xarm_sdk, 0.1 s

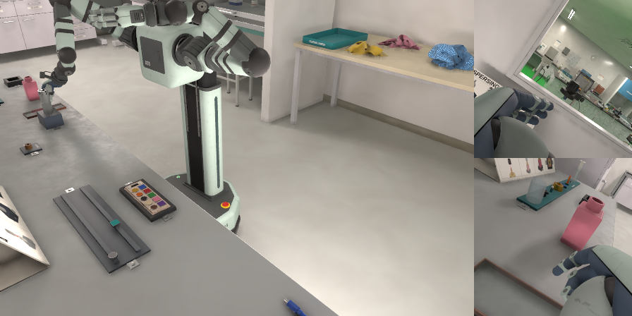R 438 -387 47, 43 -4 -90, -7 -100 1, 47, tips 13 -1 103, 13 80 104, 5 36 63, -8 34 56. L 421 214 479, 37 -93 -4, -93 -37 -2, 81, tips 13 10 103, 18 -89 104, 3 -89 105, -11 -90 102. Base. Camera 982 1248 670, -63 -58 -52, -68 73 0
right.set_servo_cartesian([437.9, -387.1, 47.2, 179.5, -25.6, -3.9])
right.set_gripper_position(496)
right.move_thumb(12.7, -1.2, 103.0)
right.move_index(12.7, 80.4, 103.8)
right.move_middle(5.1, 36.4, 62.8)
right.move_ring(-8.2, 33.6, 55.7)
left.set_servo_cartesian([421.0, 213.6, 479.0, -156.0, -87.5, -92.2])
left.set_gripper_position(850)
left.move_thumb(12.6, 10.3, 103.3)
left.move_index(17.7, -89.0, 104.3)
left.move_middle(3.4, -89.5, 105.3)
left.move_ring(-10.6, -90.1, 102.1)
base.move(0.0, 0.0, 0.0)

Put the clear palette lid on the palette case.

right.set_servo_cartesian([437.4, -386.7, 35.8, 179.6, -25.7, -3.9])
right.move_thumb(12.0, -1.9, 103.0)
right.move_index(12.7, 80.4, 103.7)
right.move_middle(4.4, 36.4, 62.4)
right.move_ring(-8.2, 33.6, 56.0)
left.set_servo_cartesian([420.7, 213.8, 479.0, -154.3, -87.5, -94.0])
base.move(0.0, -0.1, 0.0)
